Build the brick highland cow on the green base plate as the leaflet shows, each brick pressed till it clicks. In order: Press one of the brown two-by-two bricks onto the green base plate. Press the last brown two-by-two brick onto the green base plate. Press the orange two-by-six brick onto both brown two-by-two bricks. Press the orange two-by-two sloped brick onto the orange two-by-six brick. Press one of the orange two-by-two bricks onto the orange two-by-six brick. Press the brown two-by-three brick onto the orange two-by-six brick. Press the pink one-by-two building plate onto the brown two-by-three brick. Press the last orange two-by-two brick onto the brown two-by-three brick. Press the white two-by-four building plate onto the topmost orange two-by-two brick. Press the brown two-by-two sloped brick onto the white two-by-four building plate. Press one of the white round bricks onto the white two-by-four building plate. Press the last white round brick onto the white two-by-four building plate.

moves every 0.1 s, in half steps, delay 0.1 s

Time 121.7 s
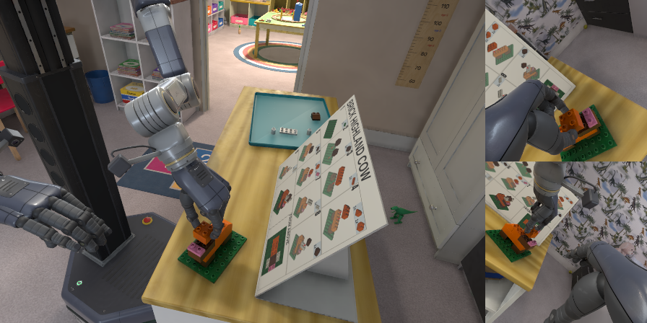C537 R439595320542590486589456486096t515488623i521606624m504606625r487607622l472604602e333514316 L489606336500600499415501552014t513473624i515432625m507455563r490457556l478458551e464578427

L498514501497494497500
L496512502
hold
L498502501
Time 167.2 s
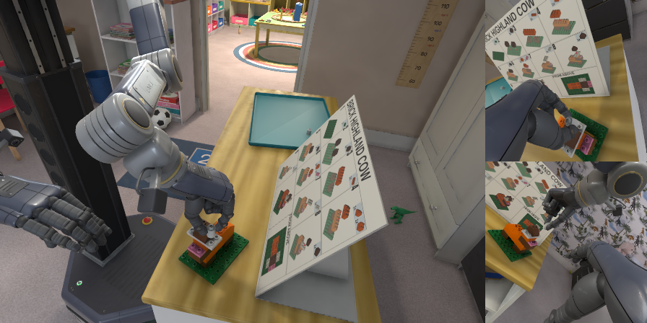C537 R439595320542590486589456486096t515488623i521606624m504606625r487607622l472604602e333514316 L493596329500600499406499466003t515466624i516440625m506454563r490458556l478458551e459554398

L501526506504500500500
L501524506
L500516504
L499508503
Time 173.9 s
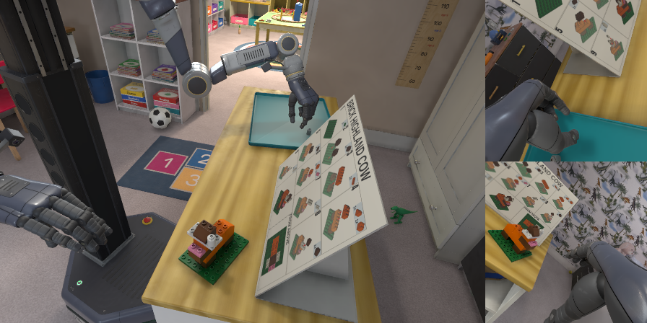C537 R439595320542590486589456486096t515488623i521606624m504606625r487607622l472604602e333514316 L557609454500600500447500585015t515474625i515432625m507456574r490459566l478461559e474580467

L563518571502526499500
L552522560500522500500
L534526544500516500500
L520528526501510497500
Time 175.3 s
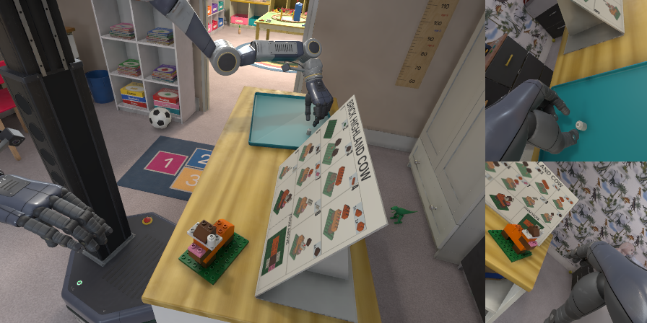C537 R439595320542590486589456486096t515488623i521606624m504606625r487607622l472604602e333514316 L570616469501600500464500593015t515474625i515432625m507456574r490459566l478461559e490567476

hold
hold
L501512502501500502500
L501526502499500503500
L501532502
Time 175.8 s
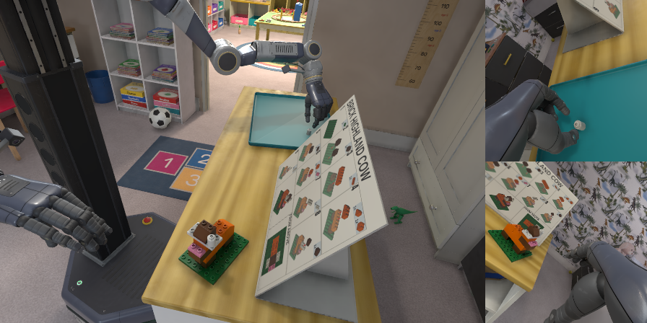C537 R439595320542590486589456486096t515488623i521606624m504606625r487607622l472604602e333514316 L570619469500600500464500593015t515474625i515432625m507456574r490459566l478461559e491566476

L499530503t500495500i500505500
L498524501t500494500
L498516501t500494500i500506500
L498508501t500494500i501506500
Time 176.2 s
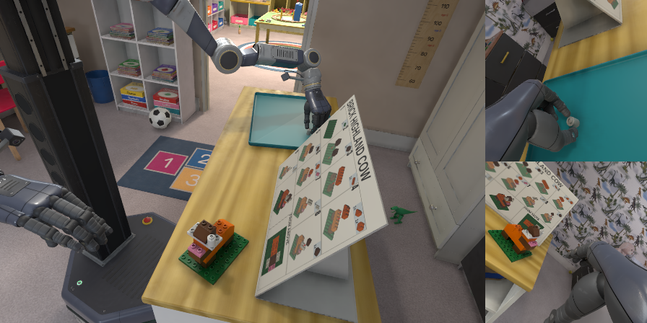C537 R439595320542590486589456486096t515488623i521606624m504606625r487607622l472604602e333514316 L570625469500600500464500593007t515469625i515437626m507456574r490459566l478461559e492565476

Lt500495500i501506500
Lt500495500
Lt500495498i500505498
L498496501t501490496i502509496m500500497r500500498l501499498
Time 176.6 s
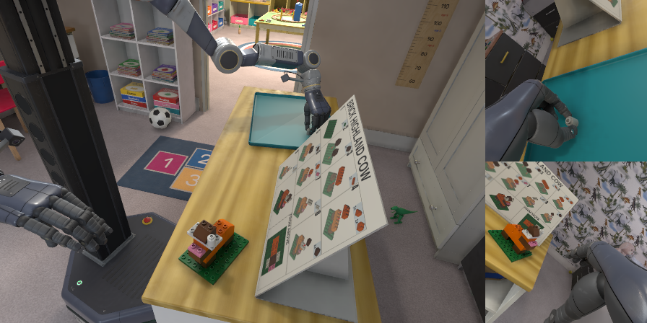C537 R439595320542590486589456486096t515488623i521606624m504606625r487607622l472604602e333514316 L570625469500600500464500593003t515467625i516440626m507456574r490459566l478461559e492565476

L498478501t501486495i502514495r500500497
L497458497i502513496m500500497l501499497
L488440488500502500500t501487496m500500497r500500497
L479432472m500500497r500500497l500500498
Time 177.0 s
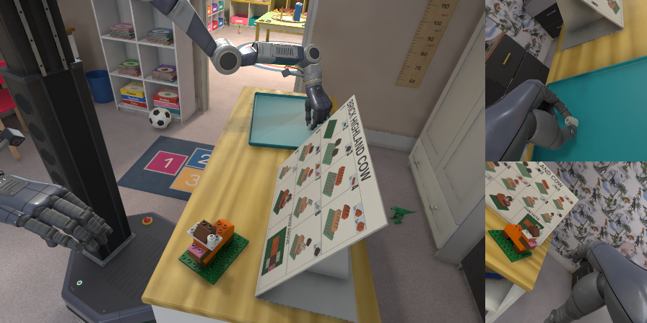C537 R439595320542590486589456486096t515488623i521606624m504606625r487607622l472604602e333514316 L570617468500600500464500593002t515466624i516440626m507456571r490459563l479460556e490567475

L464438448500504500500m500500497l500500498
L448454424501506502500m500500497r500500497l500500498
L441468414501508502500
L440480411498508501500m500500497r500499497l500499498
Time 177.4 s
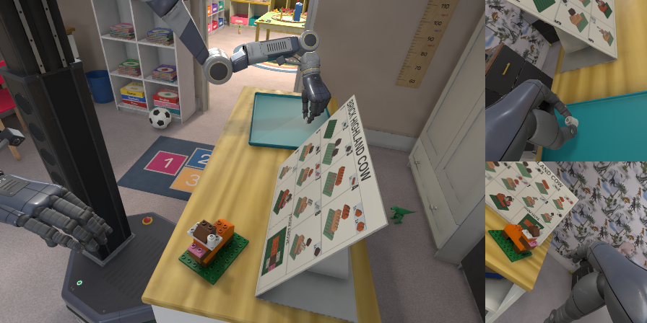C537 R439595320542590486589456486096t515488623i521606624m504606625r487607622l472604602e333514316 L560606453500600501468499595002t515466624i516440626m507456567r490460560l479460554e483575469

L440484411498508501500
L438484411498508501500m500500497r500499498l500499498
L438484411498506501500
L438486411500506500500m500499498r500499498l500499498
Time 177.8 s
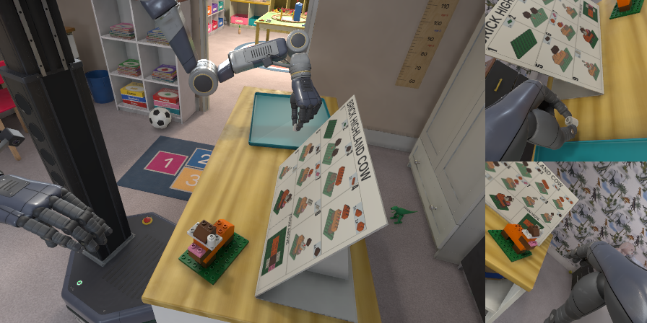C537 R439595320542590486589456486096t515488623i521606624m504606625r487607622l472604602e333514316 L546603433500600500473500596002t515466624i516440626m507456564r490459557l478459552e473581462

L440486411500508500500
L440484411499508503500
L440484411499508503500
L439486413498508501500
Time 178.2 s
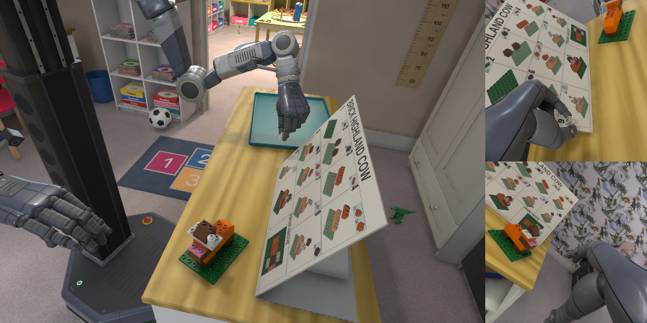C537 R439595320542590486589456486096t515488623i521606624m504606625r487607622l472604602e333514316 L533600412499600500479499598003t515466624i516440626m507455563r490458556l478458551e467584458

L439486413500506500500
L441484412500506500500
L440484411498508501500
L440486411498508501500
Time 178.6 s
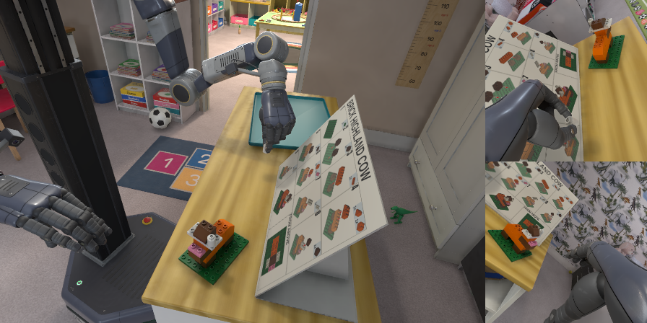C537 R439595320542590486589456486096t515488623i521606624m504606625r487607622l472604602e333514316 L519597392499600501484499599003t515466624i516440626m507455563r490458556l478458551e465585454

L441484412500506500500
L439484413500506500500
L439484413498508501500
L439484413498508501500
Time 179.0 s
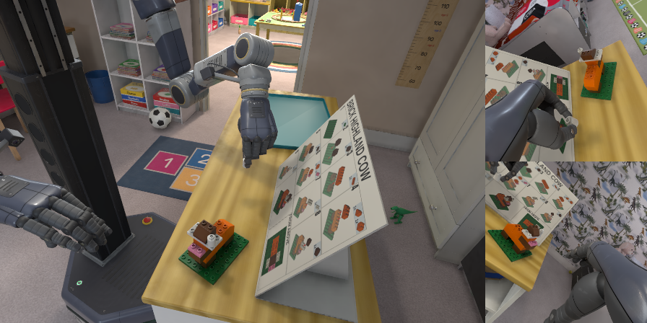C537 R439595320542590486589456486096t515488623i521606624m504606625r487607622l472604602e333514316 L506593372499600501490499599003t515466624i516440626m507455563r490458556l478458551e466584448

L441484412497508499500
L441486412500506500500
L441484412498506501500
L439488415498508501500e518476455
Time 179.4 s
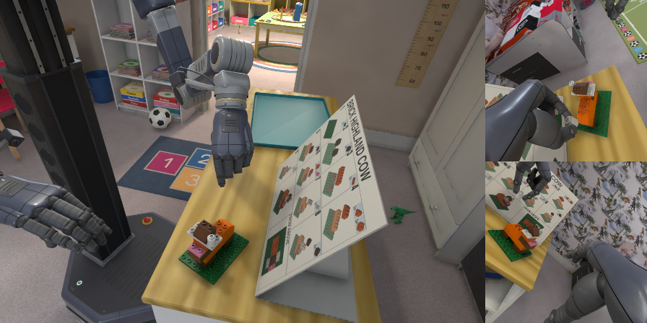C537 R439595320542590486589456486096t515488623i521606624m504606625r487607622l472604602e333514316 L493590352499600501495499600003t515466624i516440626m507455563r490458556l478458551e470580438

L445502423
L455514437497504499500
L470528461497504499500
L486534482
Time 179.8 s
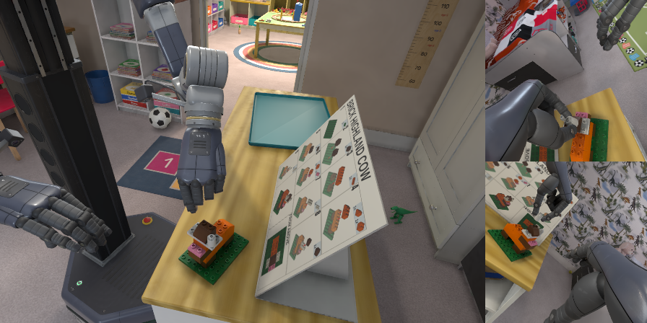C537 R439595320542590486589456486096t515488623i521606624m504606625r487607622l472604602e333514316 L483593337499600501499499600003t515466624i516440626m507455563r490458556l478458551e471576431

L494524496
hold
hold
hold
hold
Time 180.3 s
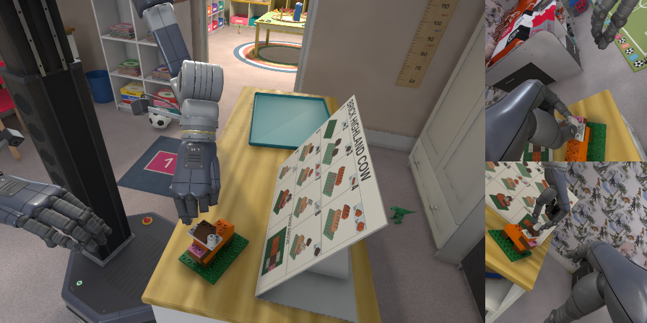C537 R439595320542590486589456486096t515488623i521606624m504606625r487607622l472604602e333514316 L482596337499600500499500600003t515466624i516440626m507455563r490458556l478458551e470577431

hold
L502498506
hold
L500498504
hold
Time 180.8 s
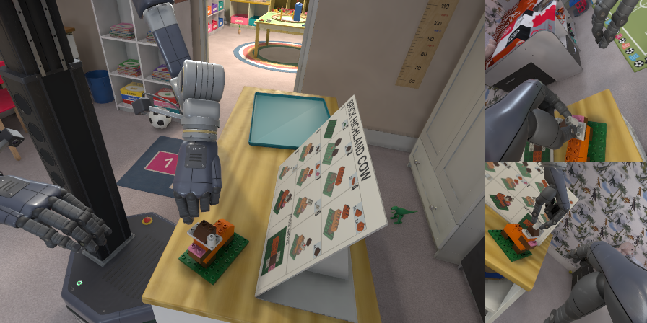C537 R439595320542590486589456486096t515488623i521606624m504606625r487607622l472604602e333514316 L483596337499600500499500600003t515466624i516440626m507455563r490458556l478458551e470577431

hold
L501512502498502501500
L503526503496502502500
L503526503496500502500
L501518502
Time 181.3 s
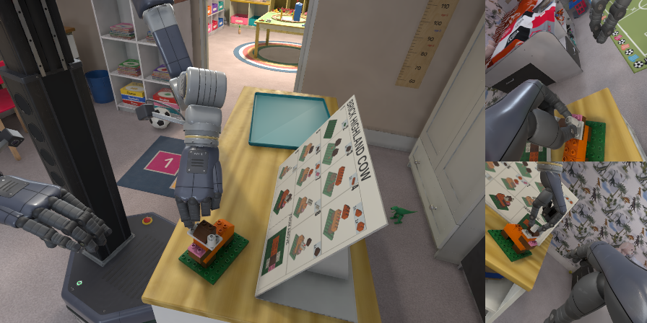C537 R439595320542590486589456486096t515488623i521606624m504606625r487607622l472604602e333514316 L483600337498600499500501600003t515466624i516440626m507455563r490458556l478458551e469578433

Lt502488496r499499500
hold
hold
hold
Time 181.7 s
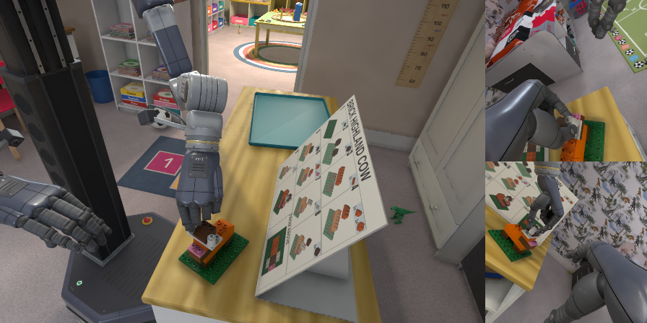C537 R439595320542590486589456486096t515488623i521606624m504606625r487607622l472604602e333514316 L483602337498600498500502600003t516466624i516440626m507455563r490457556l478458551e468579433

L499502503497500497500
L499504503493500494500
L499504503
L501502502
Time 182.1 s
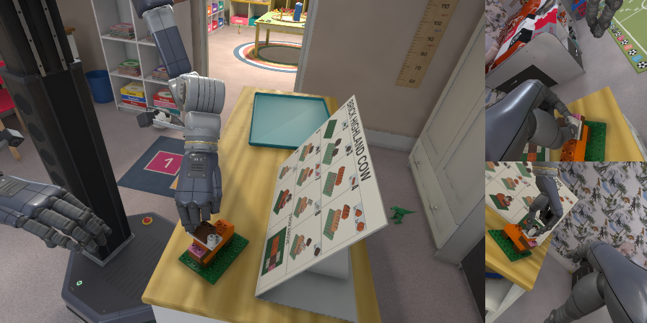C537 R439595320542590486589456486096t515488623i521606624m504606625r487607622l472604602e333514316 L483602337501600496500505600003t516466624i516440626m507455563r489457556l478458551e467580435

L501504502
L501504502
L500504504
hold
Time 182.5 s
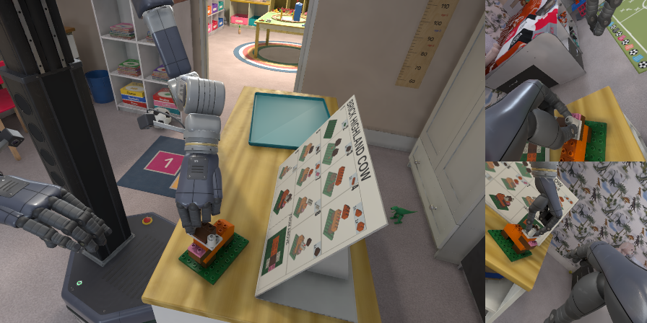C537 R439595320542590486589456486096t515488623i521606624m504606625r487607622l472604602e333514316 L483603337501600495500505600003t516466624i516440626m507455563r489457556l478458551e467580435

hold
L499498503
L499496503
L501496502501500502500
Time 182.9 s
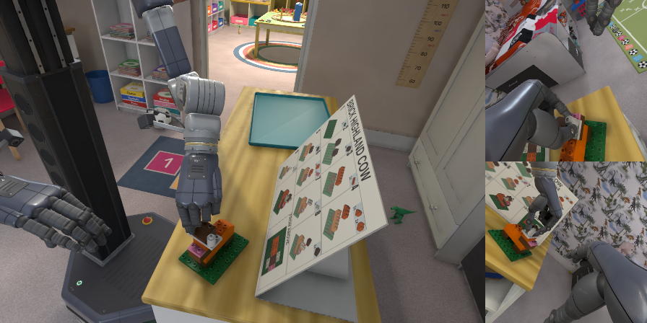C537 R439595320542590486589456486096t515488623i521606624m504606625r487607622l472604602e333514316 L483603337501600496500504600003t516466624i516440626m507455563r489457556l478458551e467580435

L502498504
L500502504
L499504503498500501500
L499504503
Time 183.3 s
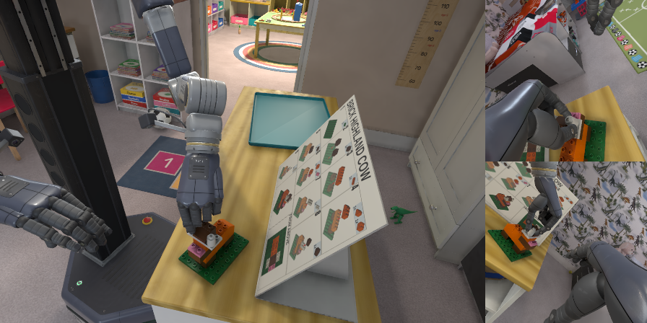C537 R439595320542590486589456486096t515488623i521606624m504606625r487607622l472604602e333514316 L484603337500600496500504600003t516466624i516440626m507455563r489457556l478458551e467580435

hold
hold
L499504503t501487496i503515495
L499508503t501486495i503516494
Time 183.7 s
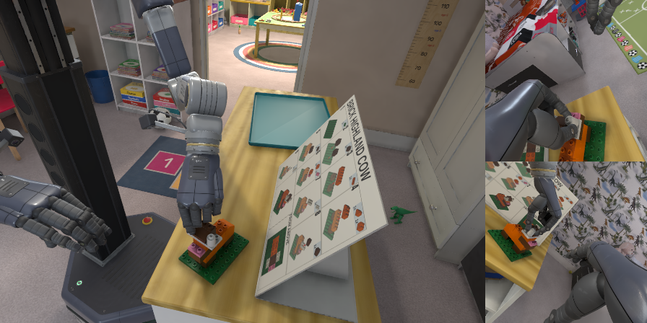C537 R439595320542590486589456486096t515488623i521606624m504606625r487607622l472604602e333514316 L484604337500600495500505600003t516466624i516440626m507455563r489457556l478458551e467580435

L499510503
L499510503
hold
hold
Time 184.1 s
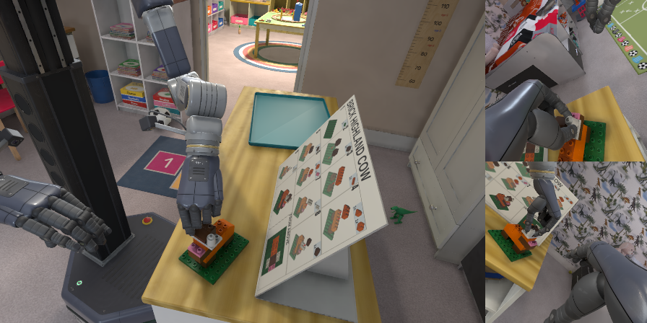C537 R439595320542590486589456486096t515488623i521606624m504606625r487607622l472604602e333514316 L484604337500600495500505600003t516466624i516441625m507455563r489457556l478458551e467580435

hold
L500506504t501492498i501508497
L500504504t500499500i500499500
L500502504t500502500i500499500
L499500503t500503500i500498500
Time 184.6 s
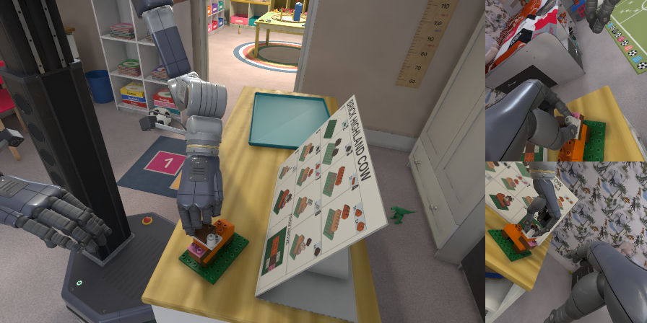C537 R439595320542590486589456486096t515488623i521606624m504606625r487607622l472604602e333514316 L484604337499600495500505600005t516467624i516439626m507455563r489457556l478458551e467580435

Lt500504500i500497500
L499498503t500507500i499493500m500500502r500501502l500501501
Lt500508500m500499504r501503503l501503503
L499498503500500500500t499505500i499496500m500502507r500502506l500501504
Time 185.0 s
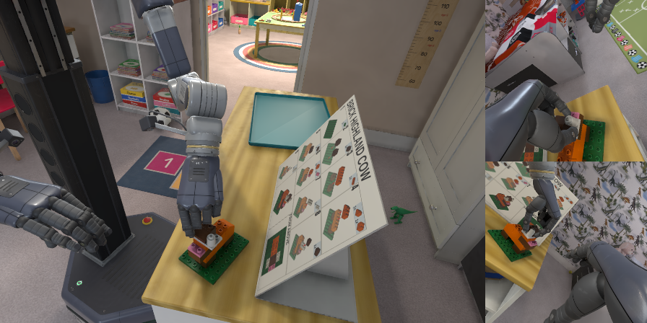C537 R439595320542590486589456486096t515488623i521606624m504606625r487607622l472604602e333514316 L484604337499600496500504600014t516473624i516433626m507455565r490458557l478459552e467580435

L499494503m499502508r500501504l501501503
L499476503m499502505r500500503l501501506
L500452504t500504501i500496500m500501503r500500502
L500434515t500512501i500488500m500500502r500500502
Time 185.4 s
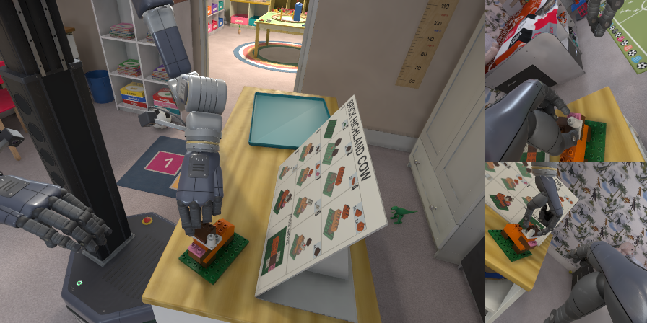C537 R439595320542590486589456486096t515488623i521606624m504606625r487607622l472604602e333514316 L484599337499600496500504600016t515476624i515431626m506457572r490460562l479461558e468579434

L499428533t500515500i500485500r500500502
L498446566m500499502r500500502
L499470594r500500502
L498488606i500498500r500500502
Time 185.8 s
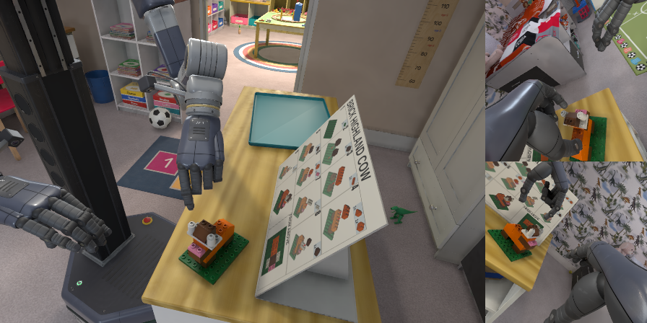C537 R439595320542590486589456486096t515488623i521606624m504606625r487607622l472604602e333514316 L483588350500600495500505600038t515490624i515417626m506457574r490460565l479461559e467581439

L498496606
L499498598
L498498586
L499498568
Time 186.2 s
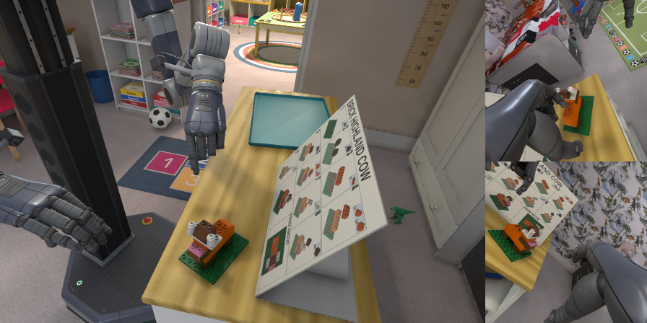C537 R439595320542590486589456486096t515488623i521606624m504606625r487607622l472604602e333514316 L483587371500600495500505600039t515491624i515416626m506456574r490460566l479461559e458586450

L500500550
L499500529
hold
hold
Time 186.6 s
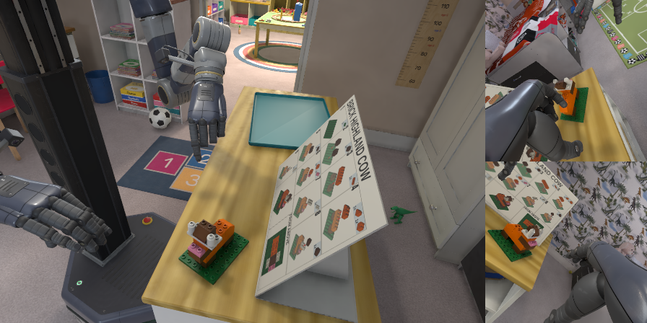C537 R439595320542590486589456486096t515488623i521606624m504606625r487607622l472604602e333514316 L483587378500600495500505600039t515491624i515416626m506456574r490460566l479461559e455588453

hold
L499500503
hold
L499502503
hold
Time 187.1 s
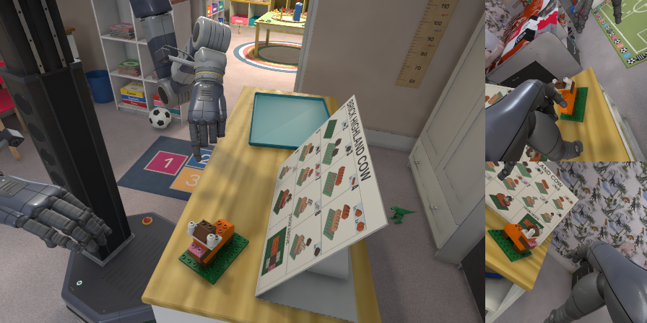C537 R439595320542590486589456486096t515488623i521606624m504606625r487607622l472604602e333514316 L483587377499600496500504600039t515491624i515416626m506456574r490460566l479461559e455588453

L499500503
hold
hold
hold
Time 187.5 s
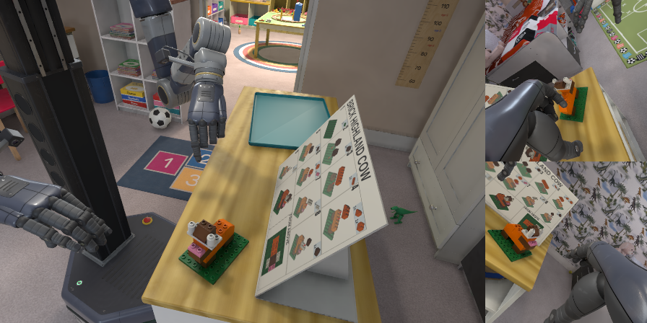C537 R439595320542590486589456486096t515488623i521606624m504606625r487607622l472604602e333514316 L483587377499600496500504600039t515491624i515416626m506456574r490460566l479461559e455588453

hold
hold
hold
hold
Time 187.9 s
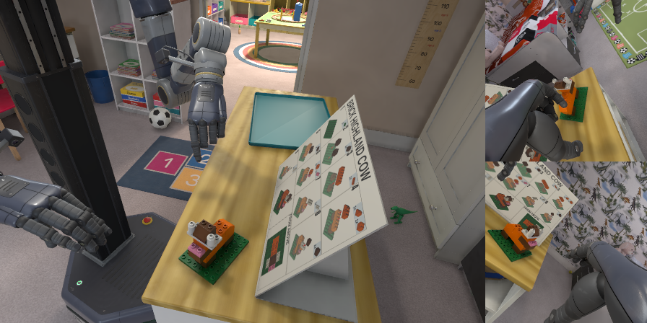C537 R439595320542590486589456486096t515488623i521606624m504606625r487607622l472604602e333514316 L483587377499600496500504600039t515491624i515416626m506456574r490460566l479461559e455588453

done
